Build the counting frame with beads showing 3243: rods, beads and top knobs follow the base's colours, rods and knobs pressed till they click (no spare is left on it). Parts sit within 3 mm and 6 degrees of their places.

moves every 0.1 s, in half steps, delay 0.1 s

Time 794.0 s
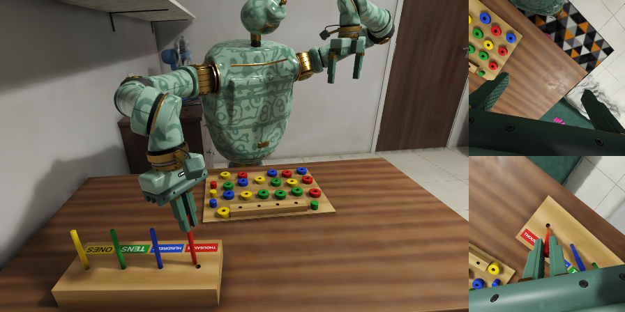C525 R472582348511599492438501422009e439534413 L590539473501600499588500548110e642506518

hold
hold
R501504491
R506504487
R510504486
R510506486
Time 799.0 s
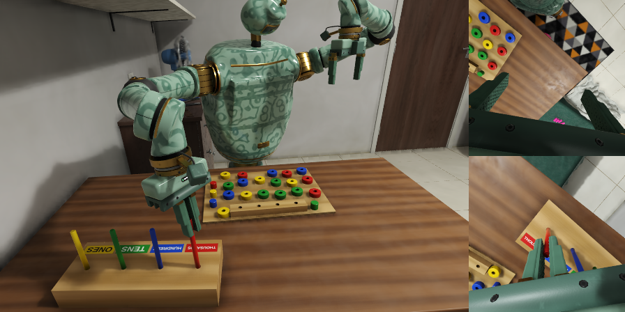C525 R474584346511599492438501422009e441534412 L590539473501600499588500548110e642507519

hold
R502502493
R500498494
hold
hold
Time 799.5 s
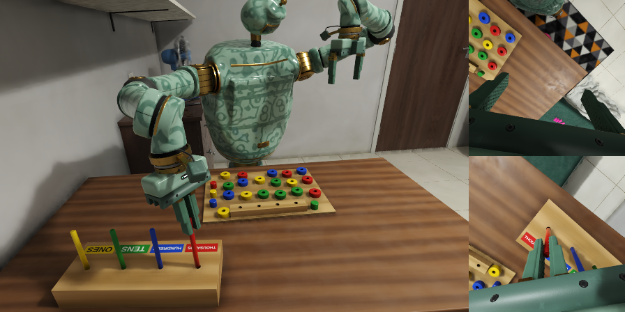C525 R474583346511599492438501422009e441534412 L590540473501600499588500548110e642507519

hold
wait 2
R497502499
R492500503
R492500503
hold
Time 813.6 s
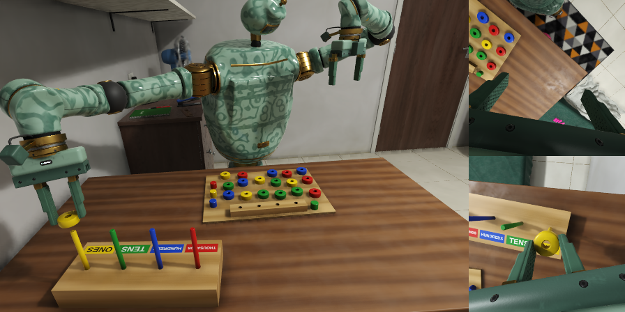C525 R415578350510597477407501463035e414538429 L591540474501600499588500548110e643507519

R498522494
R498522494
R500524494
R500528494
R498534494
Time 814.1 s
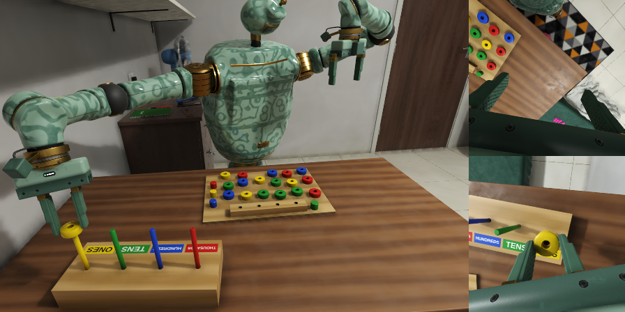C525 R415584350510597477407501463035e413539430 L591540474501600499588500548110e643507519

R498544494
R500562494
R500576494
R498572494
R498556494
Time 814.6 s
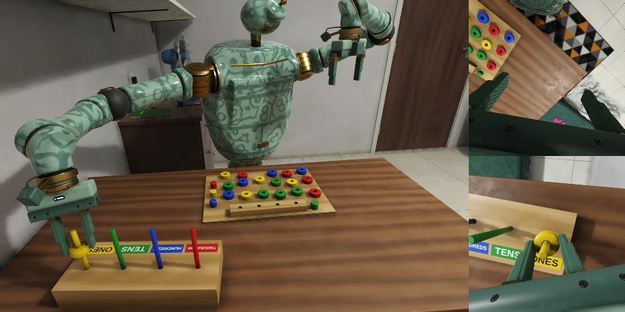C525 R415599349510597477407501463035e414544430 L591540474501600499588500548110e643507519

R500532494
R500512494
hold
hold
hold
R498502494500500500511
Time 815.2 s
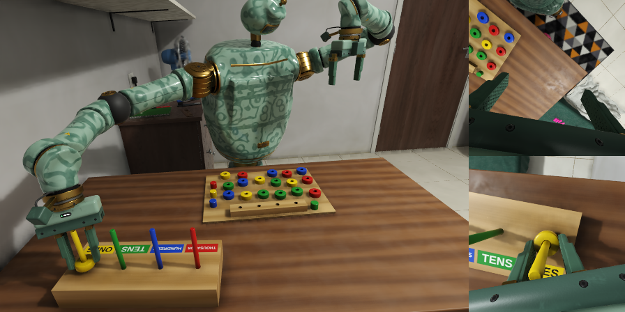C525 R415604349510597476407501463035e414545430 L591540474501600499588500548110e643507519

hold
R500504494
R500504494
R500498494
R500476494
R500450494
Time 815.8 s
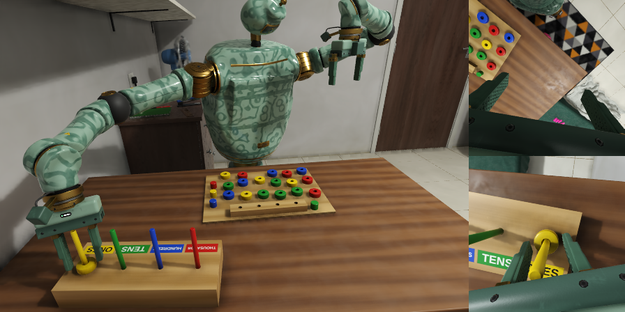C525 R415603350510597476407501463046e414544430 L591540474501600499588500548110e643507519

R499422496
R502404499
R523416522
R547442547503502501500
R565478568503508501500
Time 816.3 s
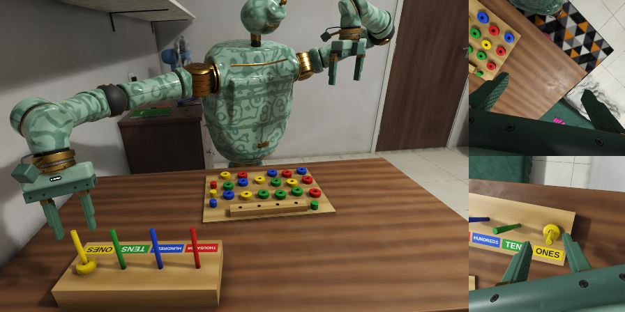C525 R419582353510597476407500464046e409538435 L591540474501600499588500548110e643507519

R578506581503516501500
R583526585504524501500
R586536586506532500500
R585542584508538499500
R585544582508542499500
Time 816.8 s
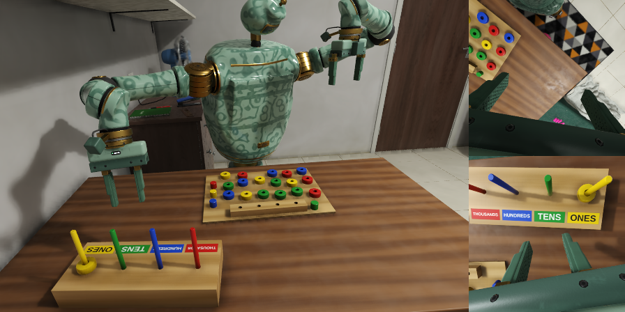C525 R440584375504597476401500484046e402535445 L591540474501600499588500548110e643507519

R585546582508546499500
R587546582508548499500
R588546579508548497500
R589548576508546497500
R590546572508544497500e528518466
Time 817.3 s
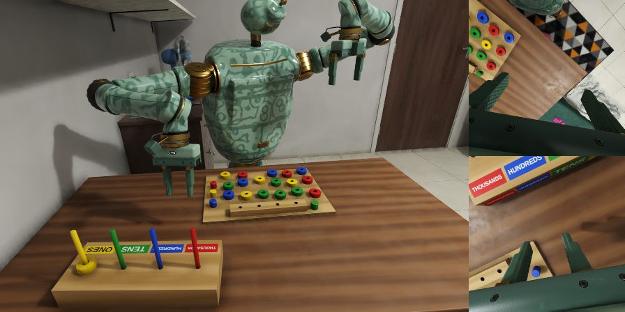C525 R466597399495598482405501531046e407540437 L591540474501600499588500548110e643507519

R593544571508542497500e540522458
R596540567506538498500e551528452
R598540565506532498500e563536450
R597534557504522499500
R589528547502514499500
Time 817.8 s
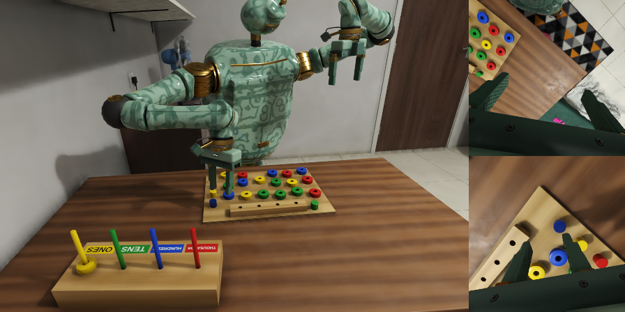C525 R492607417492599488420501559046e427551421 L591540474501600499588500548110e643507519

R567520533501508497500
R545514520
R524508506
R508504499
hold
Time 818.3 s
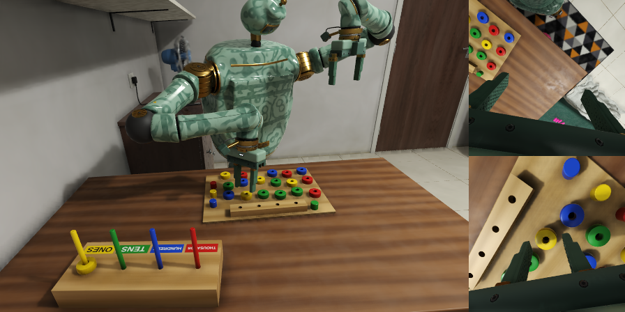C525 R502610423492599488422501562046e437556416 L591540474501600499588500548110e643507519

hold
R505518496
R507532495
R505532496
R504526499
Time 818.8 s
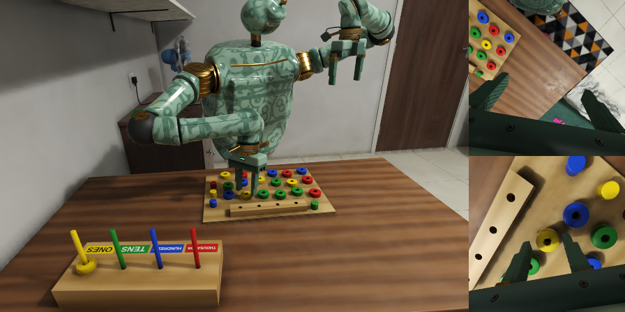C525 R503614422493599489422501562046e438559417 L591540474501600499588500548110e643507519

R502518499
R501512497500500500460
R501506497500500500460
R501504497500500500464
hold
R501500496
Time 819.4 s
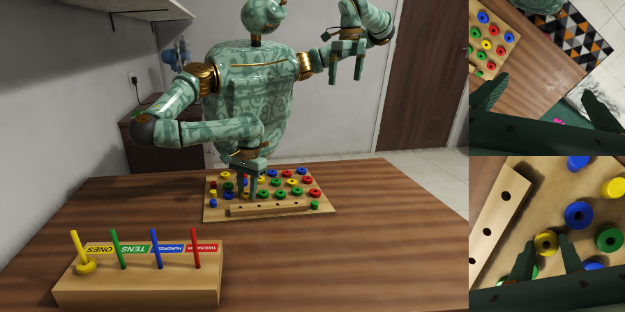C525 R503617423493599488422502562035e438560417 L591540474501600499588500548110e643507519

R495480491
R486456484
R459442464
R434440441501498502500
R419442427501496502500
